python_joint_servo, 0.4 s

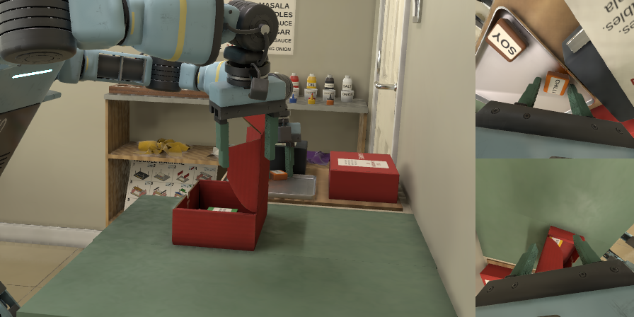R joints 140 30 -106 73 114 -83 -82, 615 -181 980, 1 17 -99, -85 -52 -10, 70. L joints 110 48 -82 69 89 -80 -36, 630 367 829, 9 -14 -99, 83 55 0, 53. Torso joints 357. Base. Camera 734 -1217 1192, -13 97 -20, 99 14 4
right.servo_j([2.436, 0.529, -1.842, 1.278, 1.994, -1.441, -1.427])
right.gripper.move(0.070)
left.servo_j([1.927, 0.836, -1.435, 1.211, 1.559, -1.398, -0.629])
left.gripper.move(0.053)
torso.move(0.357)
base.move(0.000, 0.000, 0.000)

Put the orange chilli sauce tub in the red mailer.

left.gripper.move(0.048)
